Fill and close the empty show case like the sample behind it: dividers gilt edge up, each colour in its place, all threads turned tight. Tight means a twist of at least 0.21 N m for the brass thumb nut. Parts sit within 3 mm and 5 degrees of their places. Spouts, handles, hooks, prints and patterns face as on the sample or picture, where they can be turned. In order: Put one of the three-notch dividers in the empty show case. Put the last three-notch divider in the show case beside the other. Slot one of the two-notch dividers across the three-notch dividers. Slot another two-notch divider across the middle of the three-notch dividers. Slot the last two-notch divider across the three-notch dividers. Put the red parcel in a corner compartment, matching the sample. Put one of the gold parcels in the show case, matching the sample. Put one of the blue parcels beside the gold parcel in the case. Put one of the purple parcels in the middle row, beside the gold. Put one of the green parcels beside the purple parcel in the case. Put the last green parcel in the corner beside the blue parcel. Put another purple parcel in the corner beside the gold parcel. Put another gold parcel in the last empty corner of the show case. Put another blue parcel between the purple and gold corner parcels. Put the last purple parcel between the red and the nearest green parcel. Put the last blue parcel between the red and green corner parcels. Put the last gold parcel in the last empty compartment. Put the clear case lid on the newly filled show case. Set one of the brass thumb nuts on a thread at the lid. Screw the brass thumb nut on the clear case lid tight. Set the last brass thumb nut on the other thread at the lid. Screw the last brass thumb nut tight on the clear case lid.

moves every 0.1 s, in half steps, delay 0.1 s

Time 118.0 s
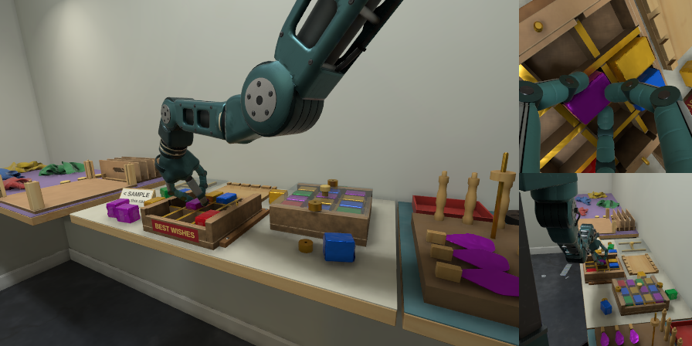C512 R457547408526585546596474494029t500470653i508505646m475514652e507494337

Rt500498500i503502501m498501500
Rt500495500i508505502m496502500
Ri515509504m496502500
Rt500498500i515509505m498501500
Rt500501500i512507504
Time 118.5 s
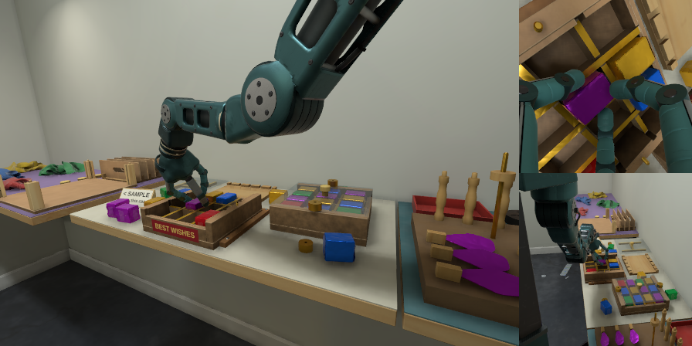C512 R457547408526585546596474494041t500465653i518510649m472516652e507494337

R497502503t500502500i507504503
R497488503i504502501
R502472504
R522454511i502501500
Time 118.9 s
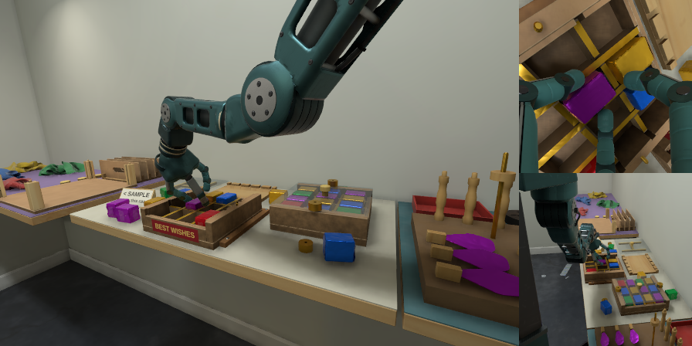C512 R457545408526585546596474494048t500467653i527515652m472516653e507494337

R550444519t500498500i503502500m498501500
R580454527498498499500t500497500i504502500m497502500
R600472531498496499500
R610486535501496498500
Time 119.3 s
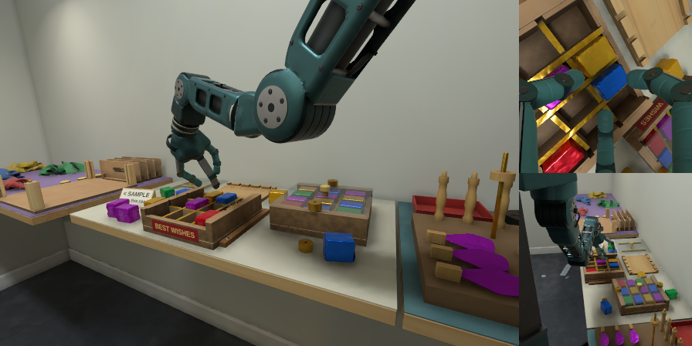C512 R470534412525585546596474495053t500465653i530517652m470517653e516498338

R609494536501496498500
R609500536
R612502536500496497500
R610504535
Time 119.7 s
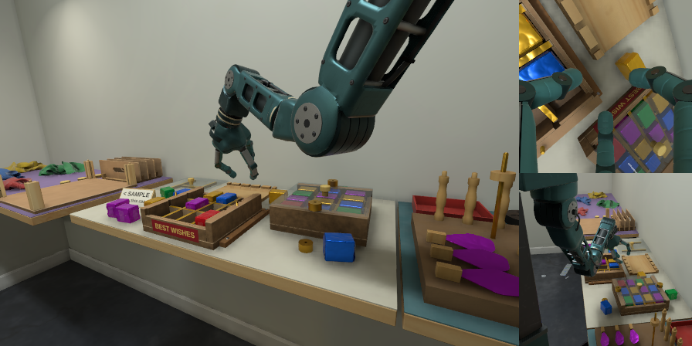C512 R494532419524585547596474498055t500464653i531518652m469518653e528502339

R609504536500496500500
R609504536500496500500
R612504536501496498500
R610506535501496498500
